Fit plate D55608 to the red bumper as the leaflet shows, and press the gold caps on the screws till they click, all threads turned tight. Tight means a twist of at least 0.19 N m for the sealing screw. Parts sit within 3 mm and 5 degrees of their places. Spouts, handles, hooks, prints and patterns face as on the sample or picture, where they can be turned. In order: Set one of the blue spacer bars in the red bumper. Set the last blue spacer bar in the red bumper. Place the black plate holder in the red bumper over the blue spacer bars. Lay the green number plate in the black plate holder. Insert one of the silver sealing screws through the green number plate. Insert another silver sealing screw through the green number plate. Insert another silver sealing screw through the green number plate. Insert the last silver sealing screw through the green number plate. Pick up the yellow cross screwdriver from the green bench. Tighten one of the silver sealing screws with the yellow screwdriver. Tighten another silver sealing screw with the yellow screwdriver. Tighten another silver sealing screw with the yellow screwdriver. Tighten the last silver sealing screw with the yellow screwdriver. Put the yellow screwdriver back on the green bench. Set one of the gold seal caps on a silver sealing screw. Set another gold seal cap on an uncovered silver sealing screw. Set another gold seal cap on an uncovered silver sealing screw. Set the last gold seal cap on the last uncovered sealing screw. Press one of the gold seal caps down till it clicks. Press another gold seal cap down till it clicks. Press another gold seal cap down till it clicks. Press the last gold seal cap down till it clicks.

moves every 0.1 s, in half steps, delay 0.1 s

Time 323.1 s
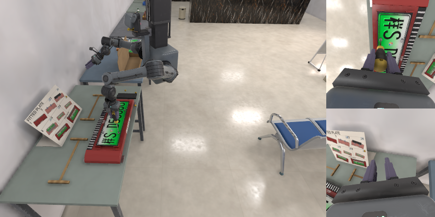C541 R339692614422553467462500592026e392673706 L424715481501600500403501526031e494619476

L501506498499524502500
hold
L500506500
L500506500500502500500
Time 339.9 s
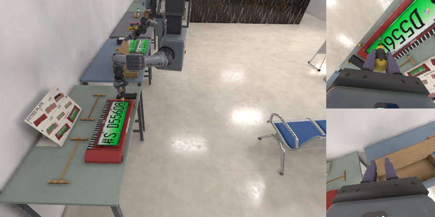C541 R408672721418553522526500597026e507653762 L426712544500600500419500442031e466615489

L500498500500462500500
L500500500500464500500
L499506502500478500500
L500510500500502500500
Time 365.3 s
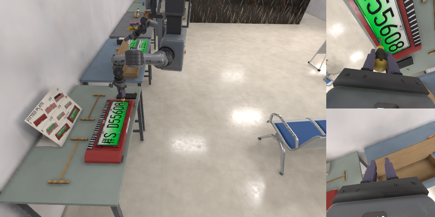C541 R408672721418553522526500597026e507653762 L425714544501600500429500570031e465611492

L500504500500606500500
L500504500500608500500
L502504501500610500500
L503504499499610502500e501496503
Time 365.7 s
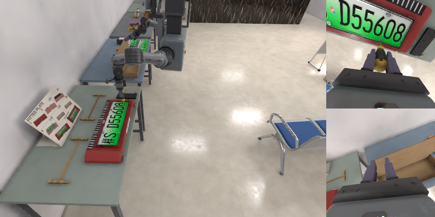C541 R408672721418553522526500597026e507653762 L425714544501600500500500600031e464609493

L503504499500608500500
L500504500500608500500
L500504500500610500500
L502504501500610500500
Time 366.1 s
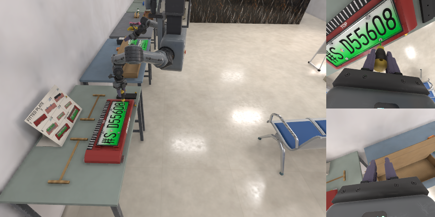C541 R408672721418553522526500597026e507653762 L425714544500600500573500568031e464607494

L502504501500610500500
L503504499500610500500
L503504499500608500500
L503504499500608500500e498494504
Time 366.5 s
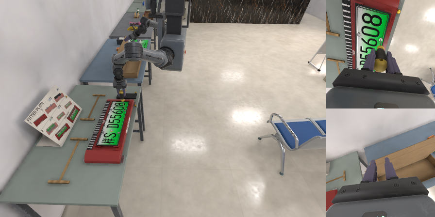C541 R408672721418553522526500597026e507653762 L425714544500600500600500492031e464604496

L503504499500610500500
L503504499500602500500
L503504499500564500500
hold
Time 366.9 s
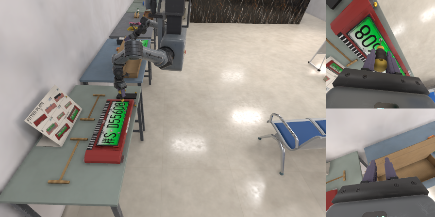C541 R408672721418553522526500597026e507653762 L425714544500600500568500426031e464602498

hold
hold
L500496500
L500492500500492500500
L500492500500450500500
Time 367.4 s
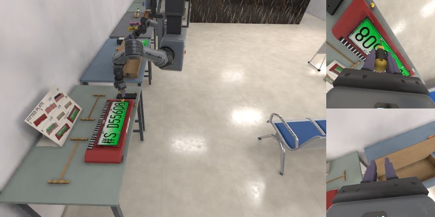C541 R408672721418553522526500597026e507653762 L425714544500600500565500424031e465601498

L500496500498406499500
L500498500498386499500
L498500499500382500500
L498500499500382500500
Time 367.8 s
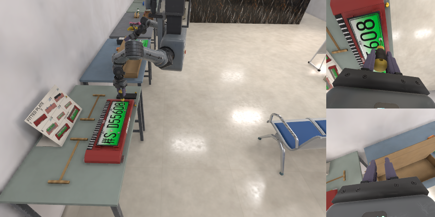C541 R408672721418553522526500597026e507653762 L425713544501600500596499473031e465602497

L500500500500384500500
L500500500499384502500e501518489
L500500500500382500500
L500500500500382500500
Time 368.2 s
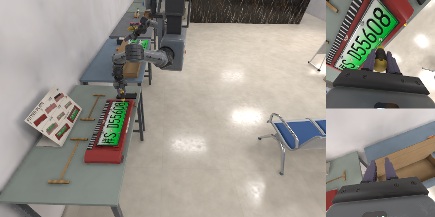C541 R408672721418553522526500597026e507653762 L425713544500600500581500558031e465605495

L499500497498382499500
L500500500498382499500
L500498500500384500500
L501498498500384500500e504516488
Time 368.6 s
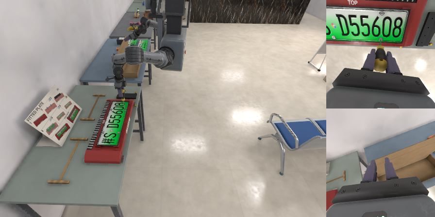C541 R408672721418553522526500597026e507653762 L425713544500600500505500600031e465608493

L501500498500382500500
L500500500500382500500
L500500500500382500500
L500500500498382499500
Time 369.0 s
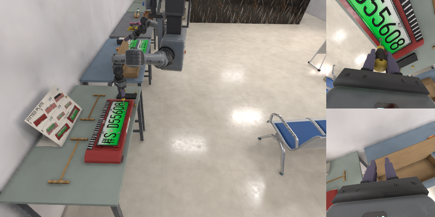C541 R408672721418553522526500597026e507653762 L425713544500600500426500567031e466611491

L502500501498384499500e496514494
L502500501500384500500
L502500501500382500500
L500498500500382500500
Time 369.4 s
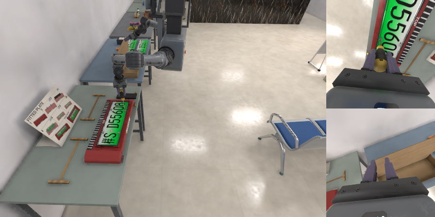C541 R408672721418553522526500597026e507653762 L425713544500600500401500484031e465613490

L500500500500390500500
L500502500500432500500
L500504500
L500504500500496500500
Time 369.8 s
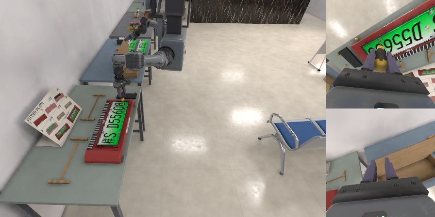C541 R408672721418553522526500597026e507653762 L425713544500600500438500422031e465614490

L500504500
L500504500
L500506500500508500500
L501504498500546500500
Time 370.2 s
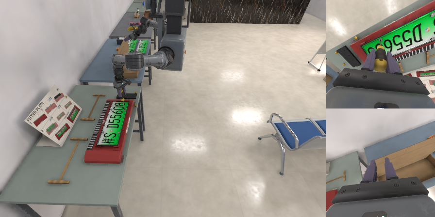C541 R408672721418553522526500597026e507653762 L425714544500600500439500421031e465615490

L501506498500588500500e499500502
L500506500500606500500
L500506500500608500500
L500506500500610500500
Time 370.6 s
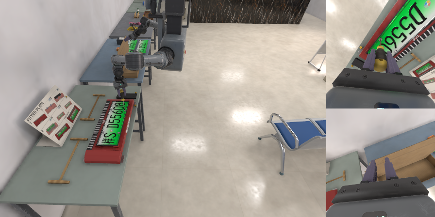C541 R408672721418553522526500597026e507653762 L425714544500600501407501464031e465614490

L500508500499610502500
L501508498499610502500e496498503
L500508500499610502500
L500508500500610500500
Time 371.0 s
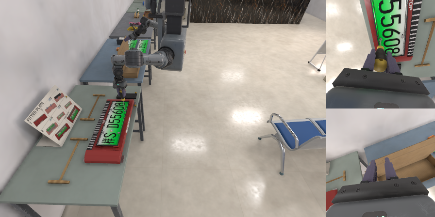C541 R408672721418553522526500597026e507653762 L425714544501600500410500544031e465612491

L500508500500602500500
L503508499499564502500
hold
hold
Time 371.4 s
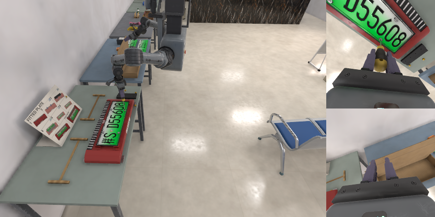C541 R408672721418553522526500597026e507653762 L425714544501600500458500591031e464610492

hold
L501508498500526500500
L500508500500554500500
L502508501499562502500
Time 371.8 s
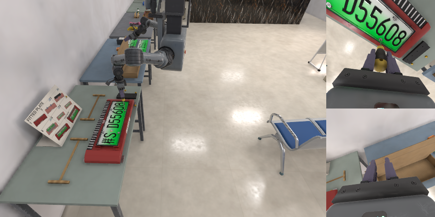C541 R408672721418553522526500597026e507653762 L425715544501600501467500594031e465609492

L502508501499562502500e496500503
L502508501499564502500e496502503
L500508500500562500500
L501508498500546500500
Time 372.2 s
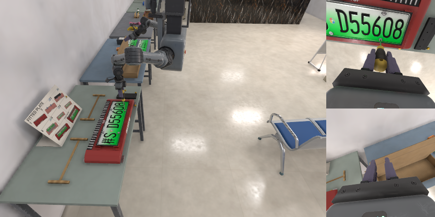C541 R408672721418553522526500597026e507653762 L425715544500600500513500599031e464608493

L502500501500498500500
hold
hold
hold
